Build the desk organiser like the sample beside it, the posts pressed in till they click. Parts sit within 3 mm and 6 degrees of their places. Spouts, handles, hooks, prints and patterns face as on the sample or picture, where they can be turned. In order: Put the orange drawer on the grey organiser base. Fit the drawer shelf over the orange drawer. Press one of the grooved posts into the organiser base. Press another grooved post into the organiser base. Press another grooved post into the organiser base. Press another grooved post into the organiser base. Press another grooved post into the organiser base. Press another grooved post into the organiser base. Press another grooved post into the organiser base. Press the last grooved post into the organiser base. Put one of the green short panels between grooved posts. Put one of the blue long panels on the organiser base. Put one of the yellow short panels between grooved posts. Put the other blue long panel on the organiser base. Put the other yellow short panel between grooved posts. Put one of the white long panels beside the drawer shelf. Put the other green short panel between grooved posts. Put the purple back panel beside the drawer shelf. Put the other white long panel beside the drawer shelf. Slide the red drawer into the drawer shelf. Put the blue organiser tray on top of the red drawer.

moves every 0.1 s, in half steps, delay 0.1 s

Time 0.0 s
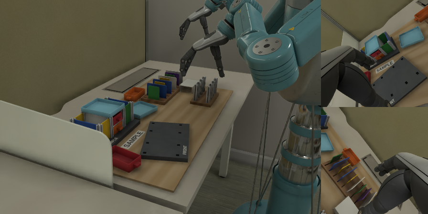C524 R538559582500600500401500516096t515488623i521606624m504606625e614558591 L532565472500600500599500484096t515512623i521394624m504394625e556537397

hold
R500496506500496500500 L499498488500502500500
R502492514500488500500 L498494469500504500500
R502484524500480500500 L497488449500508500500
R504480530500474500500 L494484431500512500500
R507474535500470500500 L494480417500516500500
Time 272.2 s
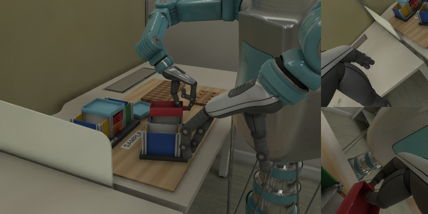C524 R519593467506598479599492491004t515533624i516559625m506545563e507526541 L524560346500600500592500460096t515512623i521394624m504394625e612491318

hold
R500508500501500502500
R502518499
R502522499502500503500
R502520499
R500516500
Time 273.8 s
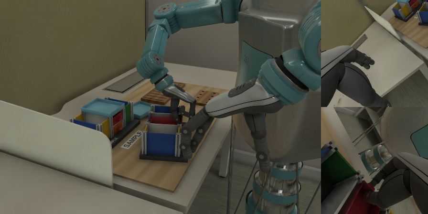C524 R519608467504598481599494491004t516533624i516559625m506545563e506534537 L524560346500600500592500460096t515512623i521394624m504394625e612492318

hold
R500502500
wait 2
Rt501510497i501491497
Rt500503499i500497499
Rt500499500i500501500
Rt500499500i500501500
Rt500498500i500502500
Rt500498500i500502500
Rt500495500i500505500m500500502
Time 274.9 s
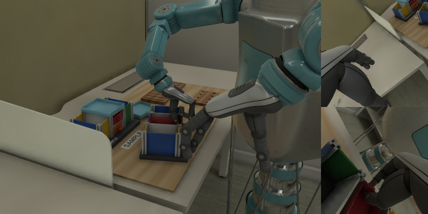C524 R519609467504598481599494491008t515531624i516562625m506545563e506534537 L524560346500600500592500460096t515512623i521394624m504394625e612492318

Ri500505500
Rm500499507
Ri499502500m500500506
R500496500
R500482500m500501503
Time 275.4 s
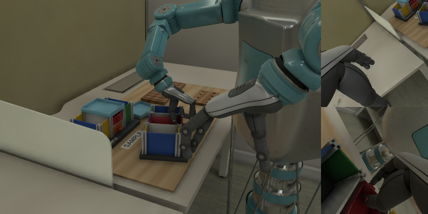C524 R519609467504598481599494491014t515526624i516567625m506544568e506534537 L524560346500600500592500460096t515512623i521394624m504394625e612492318

R500466500m500500502
R498452501m500500502
R500446500m500500502e498468508
R500454500
R500468500m500500502
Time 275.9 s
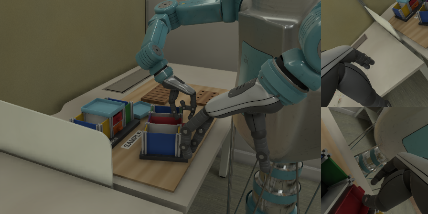C524 R518598467503598481599495491015t515526624i515568625m507544572e506528540 L524560346500600500592500460096t515512623i521394624m504394625e612492318

R500484500
R500494500m500499501
hold
hold
Rt500499500i500501500
Rt500492502i500511501m499501505
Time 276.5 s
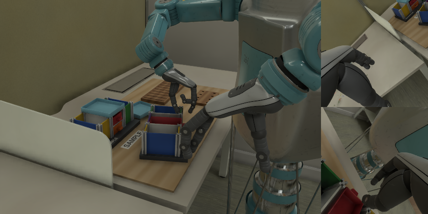C524 R518595467504598481599494491014t515526624i515568625m507544574e506527540 L524560346500600500592500460096t515512623i521394624m504394625e612492318

Rt498472501i499531497m498511522
Rt499455494i501547490m496545540
Rt500452486i505547483m496577530
Rt499464483i506529487m499575510
Rt501479486i505517490
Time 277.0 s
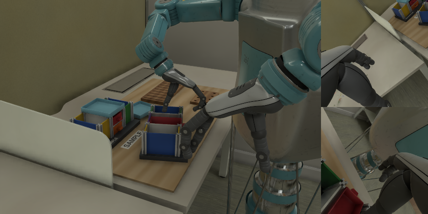C524 R518595467504598481599494491096t514478618i517619614m502599616e506527540 L524560346500600500592500460096t515512623i521394624m504394625e612492318

Rt501492492m502518493
Rt501496496i501504497
R499500503t501503502i501497503m501499502
R489500517501504502500t500511508i500490508m500492507
R477500534503508501500t500512509i500488510m500489510
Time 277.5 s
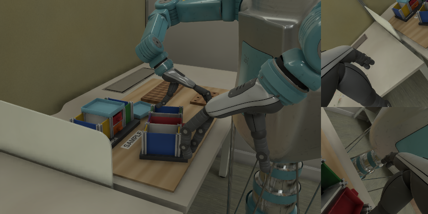C524 R518595467504598481599494490096t515466608i521628609m504629609e506527540 L524560346500600500592500460096t515512623i521394624m504394625e612492318

R465500552506514501500t500510507i500487509m500488509
R457500565506518501500t500506504i500489507m500488508
R448500578507520500500i500493504m500494504e533484546
R444500585509522499500t500503502i500496502m500495503e533482543
R442500589510524501500t500503502i500498501m500497502e534488540
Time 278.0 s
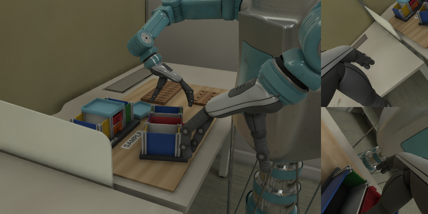C524 R506595486501599486596496473096t515479618i521611621m504613622e514524552 L524560346500600500592500460096t515512623i521394624m504394625e612491318

R442502589510524501500t500503502m500499501e529492533
R441502588510522501500t500499498i500496501m500497501e524496525
R441506588509522499500t500495497i501500500m500499500e516496516
R441514588509522499500t500501500i500501499e512500511
R442524586509522499500t500508503i500499500m500499500e500506500
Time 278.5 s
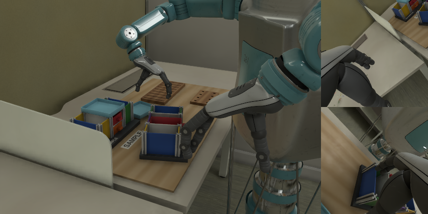C524 R492596508499600493589498455096t515479618i521608622m504610623e520523558 L524560346500600500592500460096t515512623i521394624m504394625e612491318

R448538580509522499500t500514505i500494502m500497501
R451552571507520500500t500514504i500492503m500495501
R464560550507514500500t500497500i500504499m500501500
R478562532504508499500t500497500i500503500m500502500
R490552514t500492498i500506498m500504499
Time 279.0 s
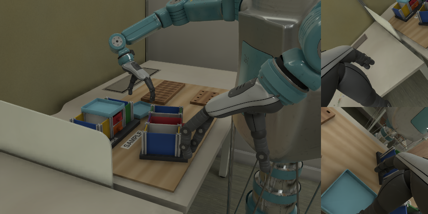C524 R480608526500600499581499441096t515489622i521606623m504608624e518528555 L524560346500600500592500460096t515512623i521394624m504394625e612491318

R496536505
R498518501501500502500
hold
R499500498
hold
hold
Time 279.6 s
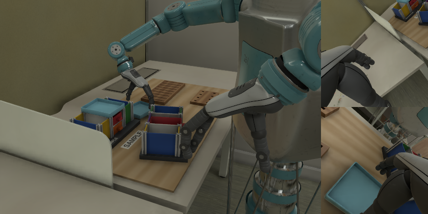C524 R479614527500600499580500440096t515484621i521610622m504611623e516532552 L524560346500600500592500460096t515512623i521394624m504394625e612491318

R502508499
R503516501
R503524501
R501526502
R500524500
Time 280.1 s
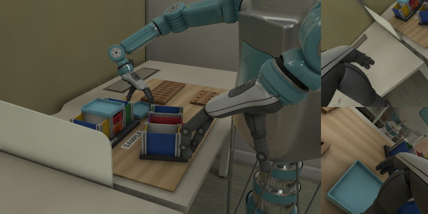C524 R479618527500600499580500440096t515484621i521610622m504611623e516534551 L524560346500600500592500460096t515512623i521394624m504394625e612491318

R500518500e494502492
Re494498494
hold
hold
hold
Rt500504502i500496502m500496502
